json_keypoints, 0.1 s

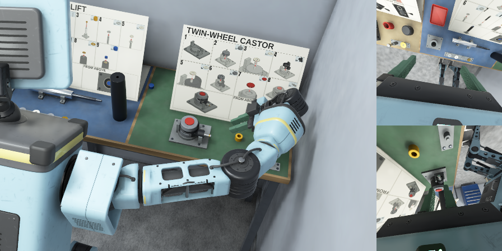R 479 -544 115, 1 70 -71, -100 1 -1, 22. L 512 261 317, 0 0 -100, 0 -100 0, 110. Base. Camera -435 -490 1175, 64 6 -77, 19 -98 8
{"right": {"points": [477.6, -628.7, 200.5, 500.2, -544.4, 115.4, 457.7, -544.0, 115.2]}, "left": {"points": [512.4, 261.5, 436.8, 512.5, 196.3, 316.9, 512.3, 326.3, 316.7]}, "base": [0.0, 0.0, 0.000]}

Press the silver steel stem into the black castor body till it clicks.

{"done": true}
